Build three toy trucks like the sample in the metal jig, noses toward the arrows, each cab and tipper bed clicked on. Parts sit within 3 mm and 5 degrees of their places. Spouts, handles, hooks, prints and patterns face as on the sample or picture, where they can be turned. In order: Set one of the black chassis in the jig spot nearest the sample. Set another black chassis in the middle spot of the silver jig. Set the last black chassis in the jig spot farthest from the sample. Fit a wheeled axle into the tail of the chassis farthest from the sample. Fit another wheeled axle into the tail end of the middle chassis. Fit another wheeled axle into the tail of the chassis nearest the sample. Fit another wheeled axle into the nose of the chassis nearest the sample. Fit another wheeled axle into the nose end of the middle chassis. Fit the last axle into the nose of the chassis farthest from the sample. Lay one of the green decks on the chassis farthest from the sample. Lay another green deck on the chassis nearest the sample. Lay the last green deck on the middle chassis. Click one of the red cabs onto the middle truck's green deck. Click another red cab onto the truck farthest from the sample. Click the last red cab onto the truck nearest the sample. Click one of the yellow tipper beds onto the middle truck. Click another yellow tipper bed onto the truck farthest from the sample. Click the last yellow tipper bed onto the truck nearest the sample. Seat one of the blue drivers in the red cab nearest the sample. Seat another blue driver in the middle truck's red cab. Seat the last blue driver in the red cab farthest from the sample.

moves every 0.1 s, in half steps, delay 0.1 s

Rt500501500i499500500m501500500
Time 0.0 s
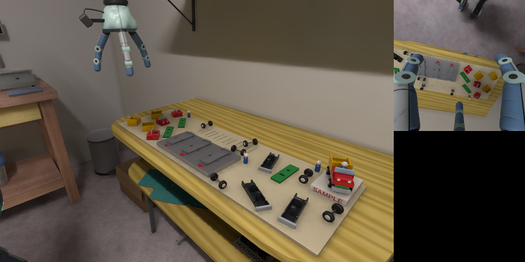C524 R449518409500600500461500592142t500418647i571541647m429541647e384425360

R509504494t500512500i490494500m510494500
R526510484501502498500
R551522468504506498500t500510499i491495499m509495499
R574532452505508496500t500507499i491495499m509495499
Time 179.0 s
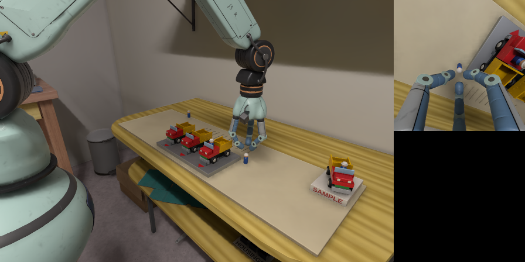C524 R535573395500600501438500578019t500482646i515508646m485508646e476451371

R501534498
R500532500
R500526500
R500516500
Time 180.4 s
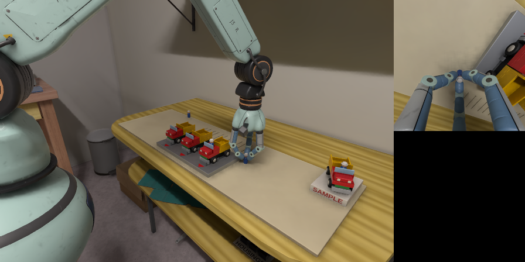C524 R535582394500600501438500578010t500488647i512507647m489507647e479455372

Rt500504497i495497496m505497496
Rt500506496i492495495m508495495
R500496500
R500480500
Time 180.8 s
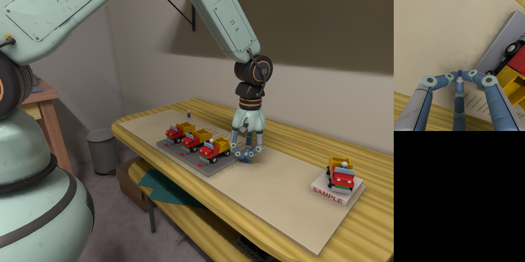C524 R535581394500600501438500578007t500489646i511506646m490506646e479455372

R497458500
R483428507497506500500m506496497
R465410514499512502500
R441416524500520500500
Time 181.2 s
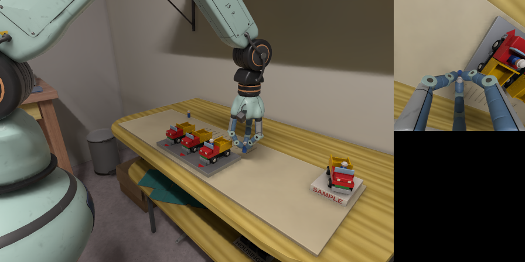C524 R533570395500600500440500580007t500489646i511506646m490506646e475450371

R419434533500528500500
R407458539499532502500
R401476542500534503500
R399492540502536501500
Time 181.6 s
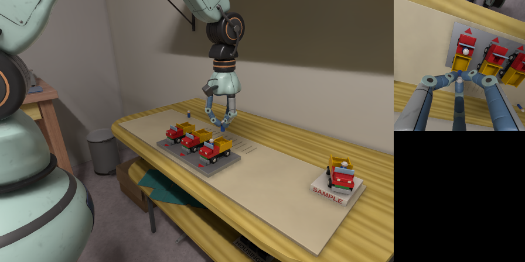C524 R515557403501600500459501591007t500489646i511506646m490506646e460438370

R403506538502534501500
R426524530500526503500
R453536520500516503500
R477532511499508502500
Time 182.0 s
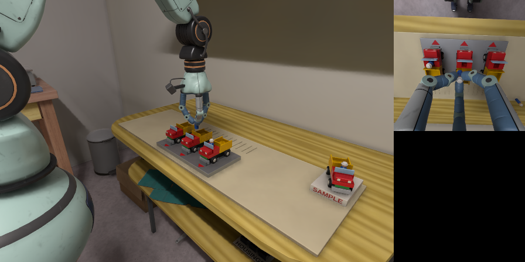C524 R497560410500600500480500598007t500489646i511506646m490506646e451433372

R493520503500504500500
hold
hold
hold
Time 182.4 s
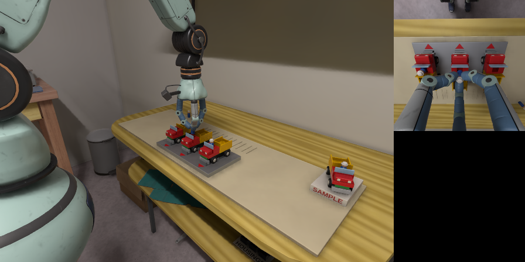C524 R495564411500600500482500598007t500489646i511506646m490506646e452435375

R498508499
R495516496
R498514499
R502510501i494496497m507497496
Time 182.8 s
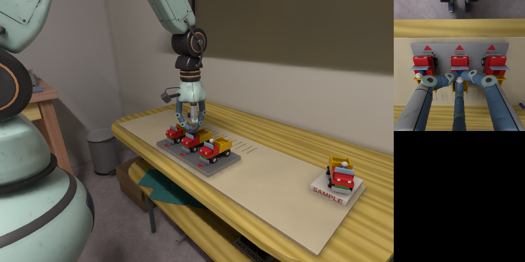C524 R494566410500600500482500598007t500489646i511506646m490506646e453435375

R503508502
R503508502
R502506501
R500504500
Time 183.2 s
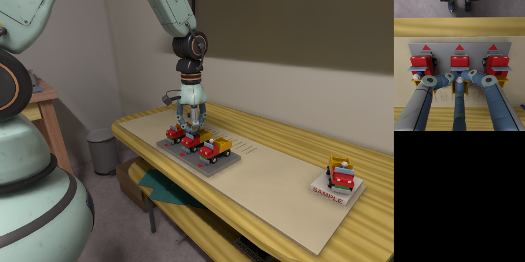C524 R495568411500600500482500598007t500489646i511506646m490506645e454436376

hold
hold
Rt500504499i495497498m505497498
Rt500501499i498499499m502499499
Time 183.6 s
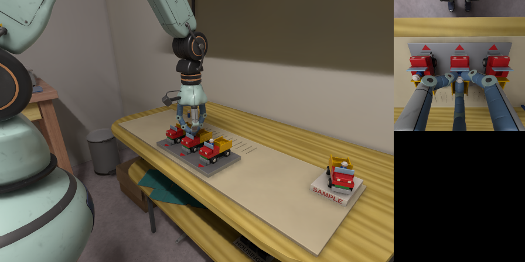C524 R495568411500600500482500598007t500489646i511506646m490506645e454436377

Rt500499500i501501500m499501500
Rt500497500i503502500m497502500
Rt500495500i505503500m496502500
Ri504502500
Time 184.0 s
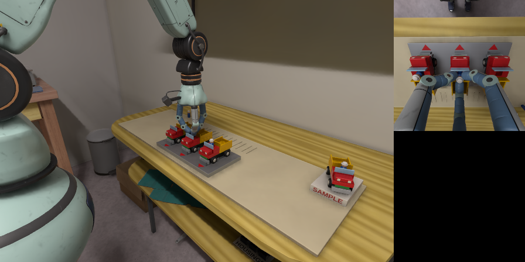C524 R495568411500600500482500598011t500487646i512507645m489507645e454436377

Rm497502500
Ri503501500m497502500
Rt500498500i503501501
R500498500m499500500
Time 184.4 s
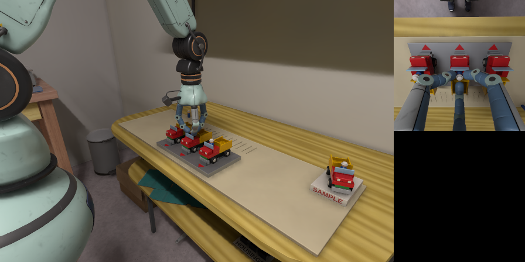C524 R495568411500600500482500598017t500484646i515509645m485509645e454436377

R500494500m501500500
R500488500
R500482500t500499500i500500501
Rt500499501m499500501
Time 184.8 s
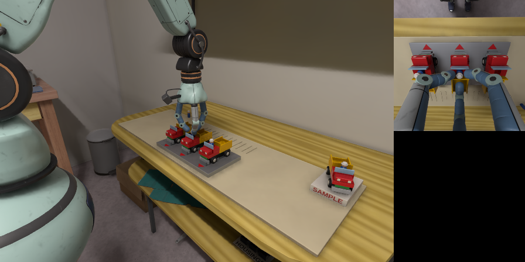C524 R495566411500600500482500598020t500483646i517509646m486509645e453436376

R498496499i499500500
Rm498500501
Rt500499500
R500498503t500501500m499500500
R500482507t500504498i495497498m504498498
R499468519t500501500i500501500m500501500
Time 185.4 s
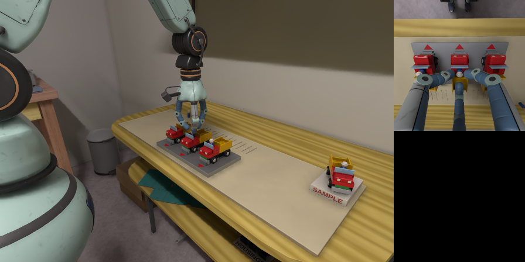C524 R495565411500600500482500598021t500481647i516509646m484509646e452435375

R496474556t500504498i495497498m506497498
R491490597t500507497i491495495m510494495
R490500619t500499501i501501501m499500501
R490500623502502501500
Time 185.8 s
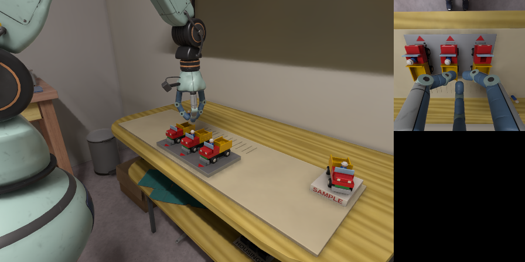C524 R494560423500600500482500598010t500486645i511506644m489506644e451436379

R489500621
R488500622502502501500
R491502622
R491504622i501500500
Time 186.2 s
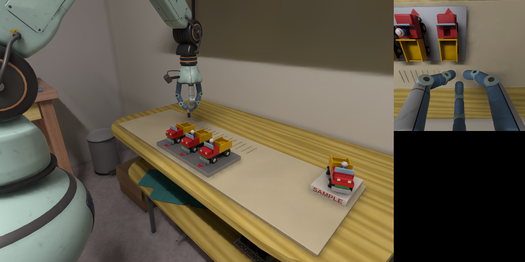C524 R492560449500600499483501599018t500483647i515509646m486508646e452445393

R489508621503502500500
R489514621
R490524619
R492534610
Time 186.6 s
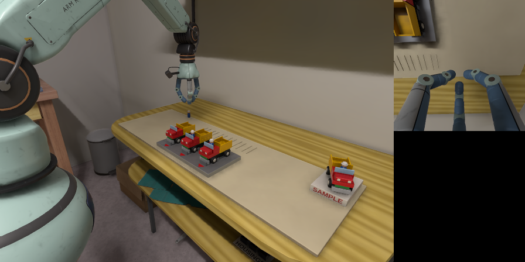C524 R490561476500600500485500599018t500483647i515509646m485508646e452461408

R494544587501502498500
R497548559
R499536529
R500520510
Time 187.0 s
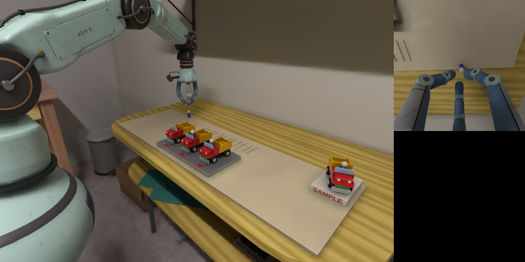C524 R489570495500600499485501599018t500483647i515509646m485508646e452483420

R502508501
hold
hold
hold
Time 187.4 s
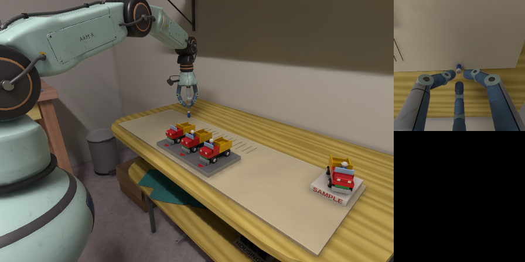C524 R489573496500600500485500599018t500483647i515509646m485508646e452486421

R501512498
R503526500
R503534500
R501532498
